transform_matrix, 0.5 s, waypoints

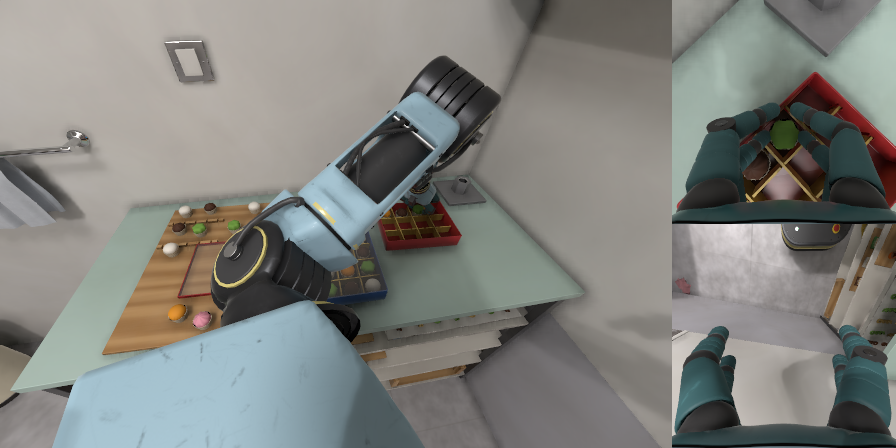R 484 -204 244, 0 0 -100, 0 100 0, 112, tips 19 -66 131, 19 66 131, -19 66 131, -19 -66 131. L 553 559 51, 47 28 -84, 51 -86 0, 10, tips 19 14 129, 19 -12 129, -19 -23 131, -19 23 131. Base. Head 70 44. Camera 83 78 559, 25 67 -70, 94 -35 0
right matrix: -1.000 0.001 -0.002 0.484 0.001 1.000 0.000 -0.204 0.002 0.000 -1.000 0.244; gripper: 0.112; thumb: 0.019 -0.066 0.131; index: 0.019 0.066 0.131; middle: -0.019 0.066 0.131; ring: -0.019 -0.066 0.131
left matrix: 0.725 0.506 0.468 0.553 0.423 -0.863 0.277 0.559 0.544 -0.003 -0.839 0.051; gripper: 0.010; thumb: 0.019 0.014 0.129; index: 0.019 -0.012 0.129; middle: -0.019 -0.023 0.131; ring: -0.019 0.023 0.131
base: 0.000 0.000 0.000
head: 1.215 0.771

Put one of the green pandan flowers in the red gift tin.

right matrix: -1.000 0.001 -0.001 0.484 0.001 1.000 0.000 -0.204 0.001 0.000 -1.000 0.244
left matrix: 0.724 0.505 0.470 0.553 0.422 -0.863 0.278 0.559 0.546 -0.003 -0.838 0.048; gripper: 0.011; thumb: 0.019 0.015 0.130; index: 0.019 -0.013 0.130; middle: -0.019 -0.015 0.129; ring: -0.019 0.015 0.129
head: 1.212 0.771
